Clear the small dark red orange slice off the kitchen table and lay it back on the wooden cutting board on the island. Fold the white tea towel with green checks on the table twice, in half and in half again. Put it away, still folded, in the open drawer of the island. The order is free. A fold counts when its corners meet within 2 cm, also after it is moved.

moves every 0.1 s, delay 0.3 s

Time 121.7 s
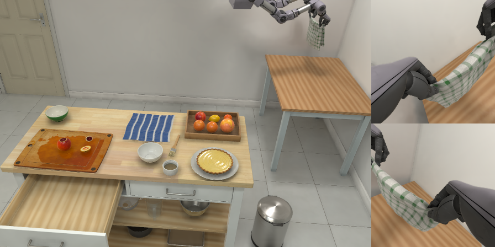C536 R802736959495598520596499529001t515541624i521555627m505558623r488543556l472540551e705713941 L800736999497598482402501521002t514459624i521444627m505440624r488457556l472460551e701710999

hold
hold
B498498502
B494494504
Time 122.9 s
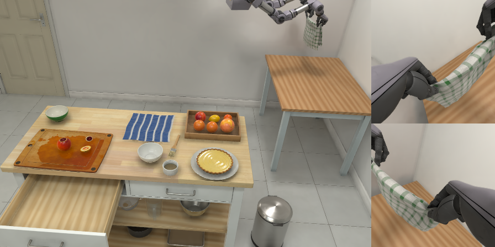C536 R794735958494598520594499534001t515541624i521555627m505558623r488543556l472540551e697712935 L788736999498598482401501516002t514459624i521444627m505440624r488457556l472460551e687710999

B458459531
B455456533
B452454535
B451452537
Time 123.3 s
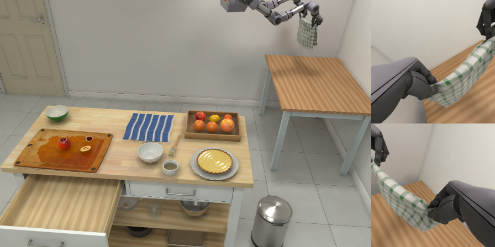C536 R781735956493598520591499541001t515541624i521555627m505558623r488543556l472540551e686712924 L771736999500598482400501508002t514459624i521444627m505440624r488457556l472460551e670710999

B448449540
B447447540
B445445541
B446446540
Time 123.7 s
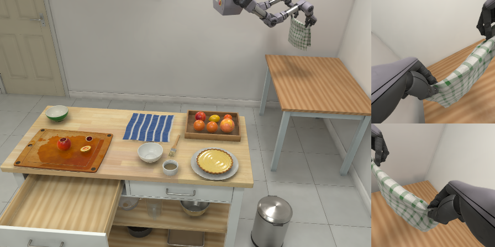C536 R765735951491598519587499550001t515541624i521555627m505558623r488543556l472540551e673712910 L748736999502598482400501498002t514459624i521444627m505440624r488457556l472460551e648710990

B445445542
B445446542
B445446542
B446447540
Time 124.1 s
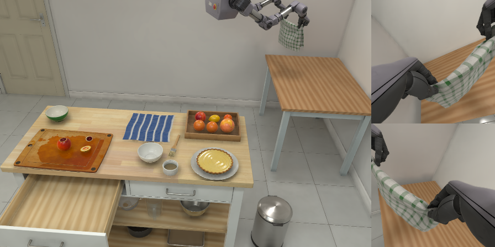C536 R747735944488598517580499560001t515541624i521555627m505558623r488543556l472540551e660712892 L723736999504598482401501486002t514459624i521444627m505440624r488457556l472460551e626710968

B447447540
B448448539
B451451537
B453453536
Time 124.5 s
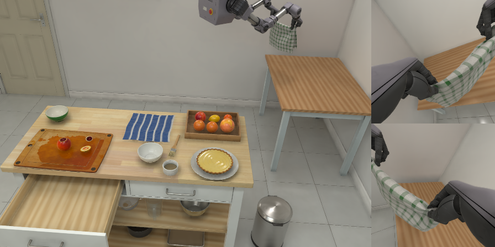C536 R729735935486598516572499569001t515541624i521555627m505558623r488543556l472540551e649712873 L699736988506598483403501475002t514459624i521444627m505440624r488457556l472460551e606710944

B455456534
B456458532
B459461530
B463464528
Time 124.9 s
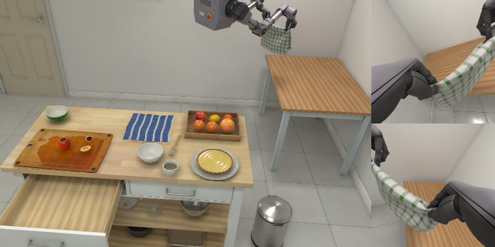C536 R715735924485598514565499576001t514541624i521555627m505558623r488543556l472540551e642712855 L679736974508598484407501464002t514459624i521444627m505440624r488457556l472460551e592710922

B467467525
B471472522
B474476519
B478480516
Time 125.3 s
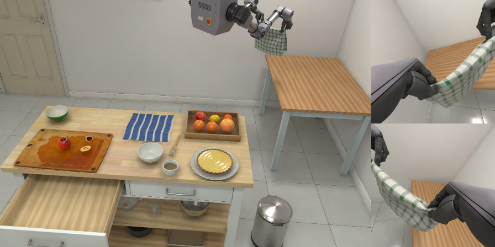C536 R704735915484598513558499582001t514541624i521555627m505558623r488543556l472540551e638712840 L664736962509598484410501457002t514459624i521444627m505440624r488457556l472460551e582710903

B483484512
B488489509
B492493506
hold
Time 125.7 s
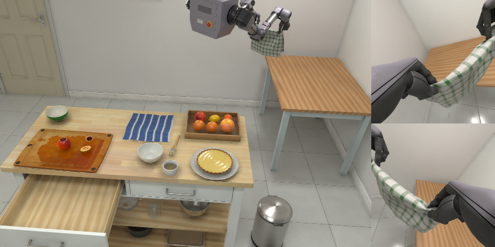C536 R698735909483598512554499584001t514541624i521555627m505558623r488543556l472540551e635712832 L655736953510598485412501452002t514459624i521444627m505440624r488457556l472460551e577710892

B497499502
B492500505
B485500509
B478499512
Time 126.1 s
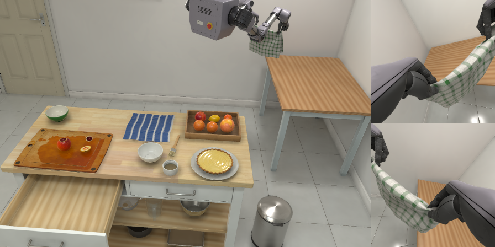C536 R696735907483598512552499585001t514541624i521555627m505558623r488543556l472540551e635712830 L653736951510598485413501451002t514459624i521444627m505440624r488457556l472460551e576710889

R500500500 B472499515
B466499519
B460499522
B455499526
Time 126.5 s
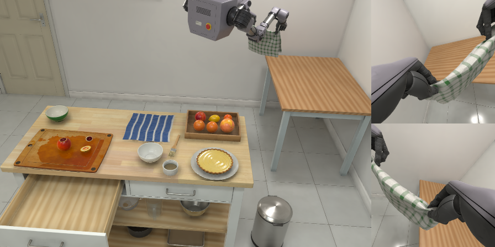C536 R689735907482598512550499587001t514541624i521555627m505558623r488543556l472540551e628712827 L645736950510598485414501448002t514459624i521444627m505440624r488457556l472460551e568710884

B450499528
B445498531
B441498533
B438498535
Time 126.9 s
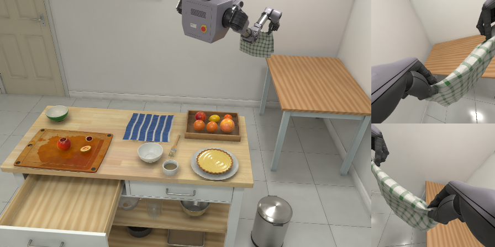C536 R670735903482598510544499590001t514541624i521555627m505558623r488543556l472540551e614712819 L623736943511598486418501443002t514459624i521444627m505440624r488457556l472460551e550710872

B433498538
B430497540
B428497541
B426497542
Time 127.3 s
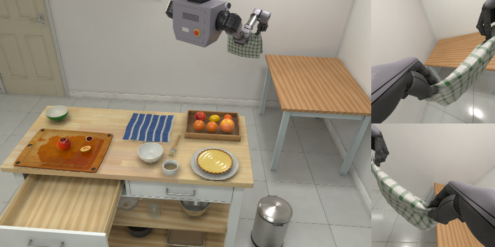C536 R643735896481598509535499594001t514541624i521555627m505558623r488543556l472540551e595712807 L593735931513598487424501435002t514459624i521444627m505440624r488457556l472460551e526710853

B424497543
B423496543
B422496544
B423497544
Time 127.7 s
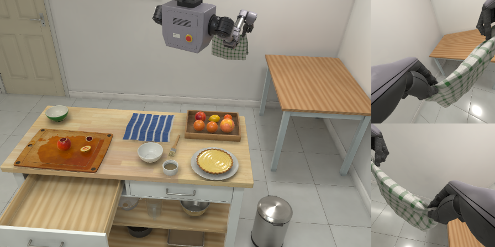C536 R612735884480598506524499597001t514541624i521555627m505558623r488543556l472540551e574712789 L557736913514598489432501427002t514459624i521444627m505440624r488457556l472460551e500710827

B424497543
B425497542
B426497542
B429497541
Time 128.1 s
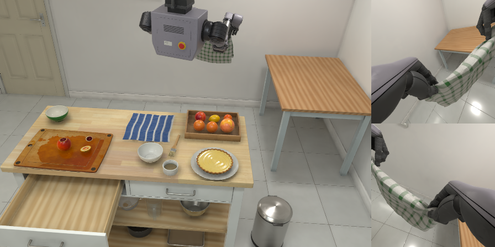C536 R580735867479598504511499599001t514541624i521555627m505558623r488543556l472540551e555712768 L522736888515598491442501419002t513459624i521444627m505440624r488457556l472460551e476710796

B431497540
B434497537
B437498535
B440498534
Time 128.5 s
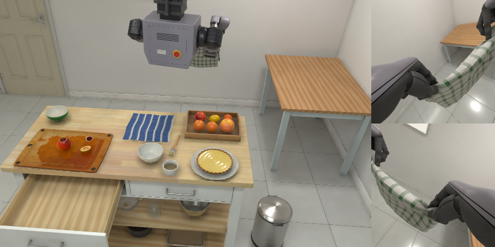C536 R552735847479598501499499600001t514541624i521555627m505558623r488543556l472540551e539712746 L492736862516598493452501412002t513459624i521444627m505440624r488457556l472460551e458710764

B446499531
B451499528
B455499525
B460499522
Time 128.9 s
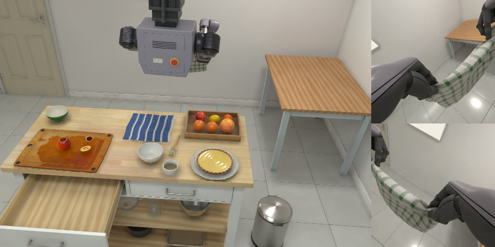C536 R530735828479598499489499599001t514541624i521555627m505558623r488543556l472540551e528712727 L470736836517598494461501408002t513459624i521444627m505440624r488457556l472460551e446710737

B466499519
B472499516
B478500513
B485500509
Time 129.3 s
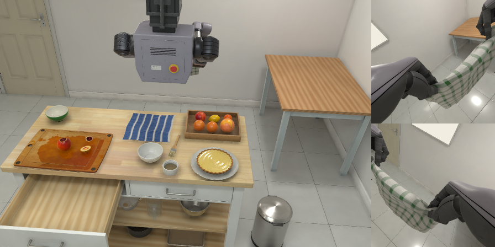C536 R517735813479598498482499598001t514541624i521555627m505558623r488543556l472540551e522712713 L456736817517598495468501405002t513459624i521444627m505440624r488457556l472460551e439710718

B492500505
B497500502
B497503502
B492507505
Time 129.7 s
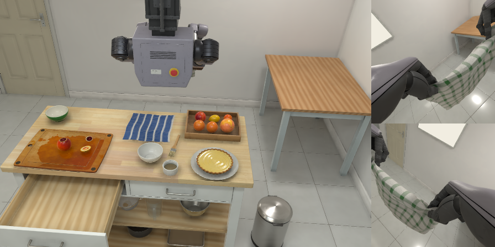C536 R510735806479598497479499598001t514541624i521555627m505558623r488543556l472540551e520712708 L449736808517598496471501404002t513459624i521444627m505439624r488457556l472460551e436710710

B487511510
B481515514
B477519517
B472523520
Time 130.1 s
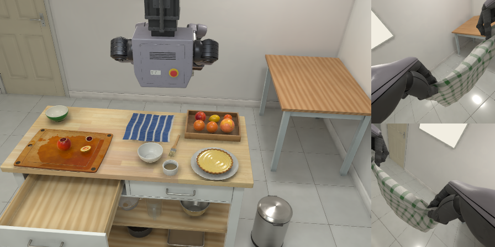C536 R507735805479598497478499598001t514541624i521555627m505558623r488543556l472540551e516712706 L446735806518598496472501404002t513459624i521444627m505439624r488457556l472460551e433710707

B469526523
B464530527
B460533530
B457535532
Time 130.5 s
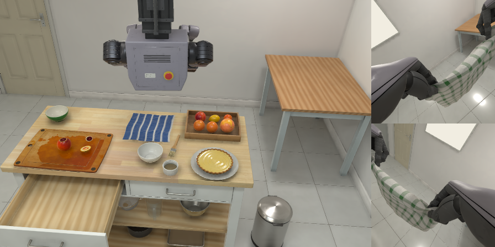C536 R490735796480598496473499596001t514541624i521555627m505558623r488543556l472540551e503712697 L429736794518598497477501403002t513459624i521444627m505439624r488457556l472460551e419710693

B454537534
B451540536
B447543539
B445544541
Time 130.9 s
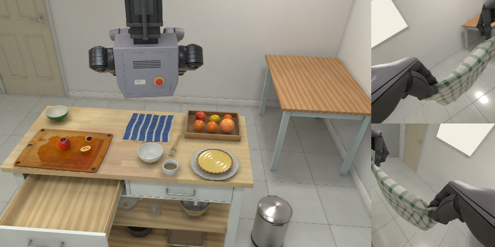C536 R461735780480598494465499594001t514541624i521555627m505558623r488543556l472540551e482712682 L400736772518598499486501401002t513459624i521444627m505439624r488457556l472460551e399710670

B442546542
B442547543
B441547543
B441547544
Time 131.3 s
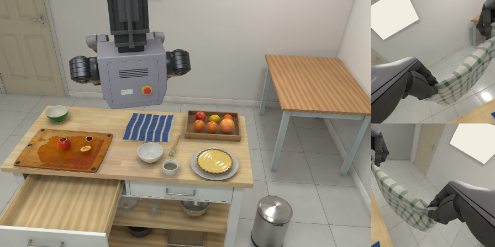C536 R426735755481598492454499589001t514541624i521555627m505558623r488543556l472540551e458712659 L367736741518598501497501400002t513459624i521444627m505439624r488457556l472460551e377710638

B440548544
B440548544
B439549544
B441547543
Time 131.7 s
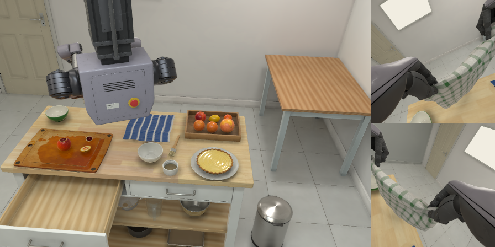C536 R391735723482598489444499583001t514541624i521555627m505558623r488543556l472540551e435712632 L334736701518598503509501400001t513459624i521444627m505439624r488457556l472460551e357710601

B441547543
B445544541
B446544540
B448542539
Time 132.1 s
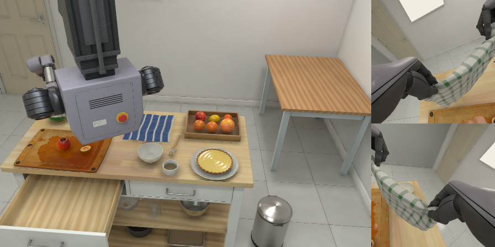C536 R360735686483598487434499575001t514541624i521555627m505558623r488543556l472540551e415712602 L306736657517598505522501402001t513459624i521444627m505439624r488457556l472460551e342710561

B451539536
B456536533
B459533530
B463530527
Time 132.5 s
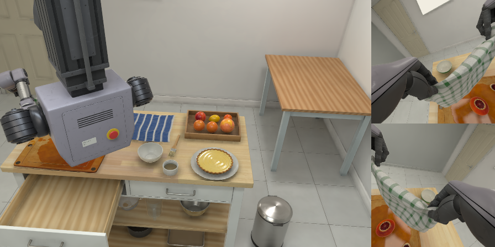C536 R337735650485598485425499567001t514541624i521555627m505558623r488543556l472540551e401712573 L286736616517598507533501406001t513459624i521444627m505439624r488457556l472460551e333710525

B467527524
B471525522
B476521519
B480517515
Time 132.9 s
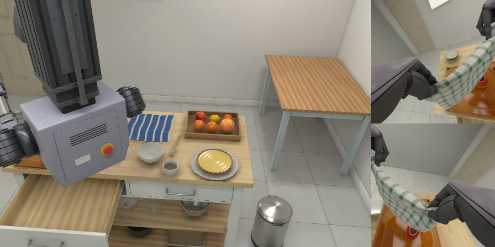C536 R323735622487598484420499560001t514541624i521555627m505558623r488543556l472540551e393712551 L275736583516598509541501409001t513459624i521445627m505439624r488457556l472460551e329710498

B485512511
B490509508
B495504504
hold
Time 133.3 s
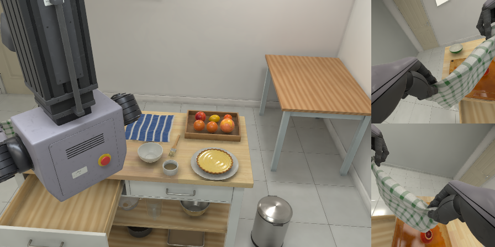C536 R315735604487598483417499556001t514541624i521555627m505558623r488543556l472540551e389712539 L269736563515598509545501411001t513459624i521445627m505439624r488457556l472460551e328710483

hold
hold
hold
hold
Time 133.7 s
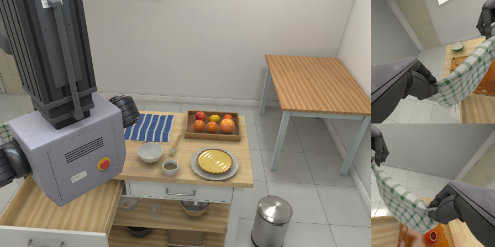C536 R313735601487598483417499555001t514541624i521555627m505558623r488543556l472540551e389712537 L268736559515598509546501411001t513459624i521445627m505439624r488457556l472460551e328710481

R500500500 L500500500
hold
hold
hold
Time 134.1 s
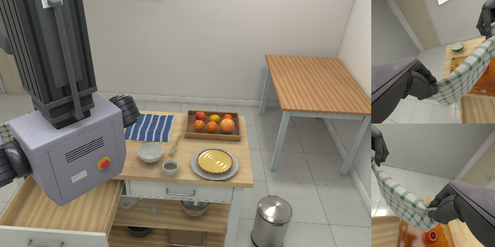C536 R313735601487598483417499555001t514541624i521555627m505558623r488543556l472540551e389712537 L268736560515598509546501411001t513459624i521445627m505439624r488457556l472460551e328710481

hold
hold
hold
hold
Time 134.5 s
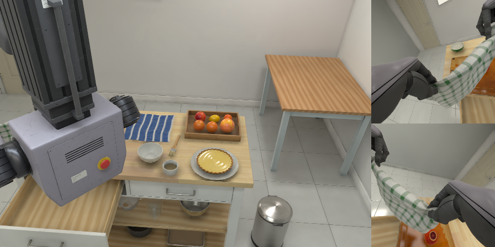C536 R313735601487598483417499555001t514541624i521555627m505558623r488543556l472540551e389712537 L268736560515598509546501411001t513459624i521445627m505439624r488457556l472460551e328710481

hold
hold
hold
hold
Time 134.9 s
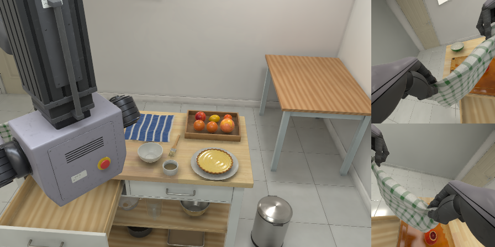C536 R313735601487598483417499555001t514541624i521555627m505558623r488543556l472540551e389712537 L268736560515598509546501411001t513459624i521445627m505439624r488457556l472460551e328710481

hold
hold
hold
R509504493498501500500 L506504495502502500500
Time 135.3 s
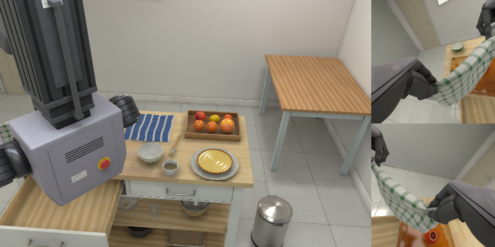C536 R313735601487598483417499555001t514541624i521555627m505558623r488543556l472540551e389712537 L268736560515598509546501411001t513459624i521445627m505439624r488457556l472460551e328710481

R518510485497503501500 L513510491505504500500
R528517476495504501500 L521517485507506500500
R533520472494505501500 L524519483509508501500
R536521470493505501500i499483493 L527520481510509501500m500507497
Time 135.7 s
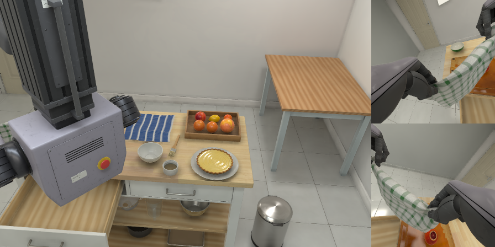C536 R315736599487597482417499556001t514541624i521555627m505558623r488543556l472540551e391717535 L270736559515598511545503411001t513459624i521445627m505439624r488457556l472460551e330715478

R537522469493505501500 L527521481510509500500
R537521469493505502500 L527521482510509500500
R537521469493505502500 L527521482510509500500
R537522470493505501500 L527523483509509500500
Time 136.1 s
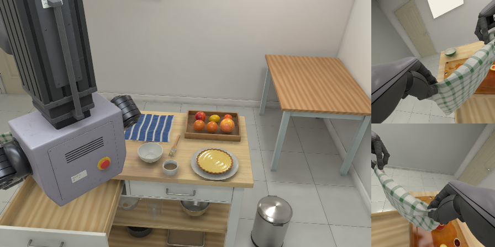C536 R329744587483595475422502562000t514541624i521555627m505559623r488543556l472540551e401731524 L280744552516596522535515407001t513459624i521445627m505439624r488457556l472460551e338729468

R535523471493505501500 L524523486510509500500
R536526473492505501500 L524525489510509500500
R535530477493506501500 L524527491510509501500
R535533482498508501500 L525532496510508502500
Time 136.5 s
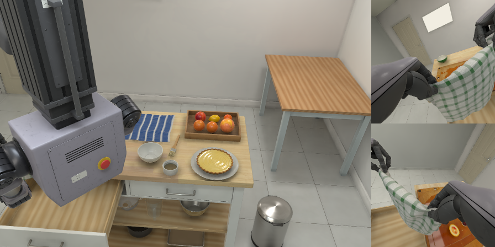C536 R344753574478592468427506568000t514542624i521555627m505559623r488543556l472540551e414742511 L291753545519593533522528407001t513459624i521445627m505439624r488457556l472460551e346739456

R533537485503509500500 L526537499509507503500
R530539489507510500500 L526541505508505504500
R527541495510511499500 L524543511508504505500
R526543499511512499500 L522545515507504505500
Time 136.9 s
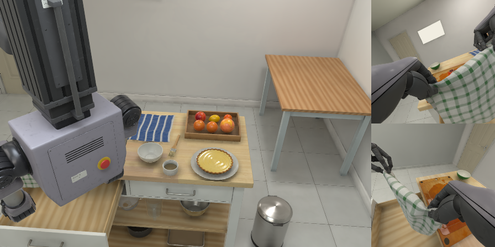C536 R358765565473590466434509574000t514542624i521555627m505559623r488543556l472540551e430749498 L301765543521588543510542410001t513458624i521445627m505439624r488457556l472460551e353744448

R523543501511511499500 L519544518506504506500
R521543503511511499500 L518543520506504506500
R520542503510511499500t504520492 L518541519506504505500
R518537503509509499500 L514536516506503504500
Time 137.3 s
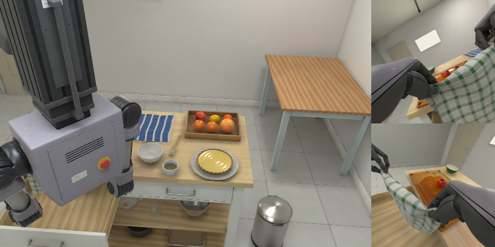C536 R369783564470594482446499584000t514542624i521555627m505559623r488543556l472540551e441749483 L311783548519584551501551414001t513458624i521445627m505439624r488457556l472460551e357745448

R514530502508507499500 L511530514505502504500
R513526502507507499500 L510526512504502504500
R512525502506507499500 L510524512503502504500
R511523502506506500500 L509523510503502503500
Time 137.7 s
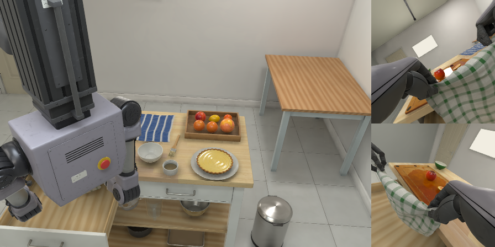C536 R377799566470596499458488590000t514542624i521555627m505559623r488543556l472540551e446748476 L318799555516581557494558419001t513458624i521445627m505439624r488457556l472460551e353742453

R509519502505505500500 L508519509503502502500
R506512500 L504511505
R502505500
hold
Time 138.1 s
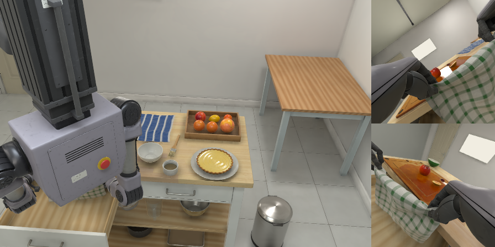C536 R382809567471595510466480592000t514542624i521555627m505559623r488543556l472540551e449748475 L322809560514579560489562422001t513458624i521445627m505439624r488457556l472460551e344736461

hold
hold
hold
hold
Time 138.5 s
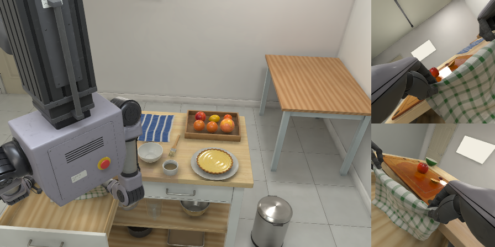C536 R383811567472595511467479592000t514542624i521555627m505559623r488543556l472540551e449748476 L322811561514578561488562423001t513458624i521445627m505439624r488457556l472460551e341734463

R501499501
hold
R500499500
L500500500500500501500
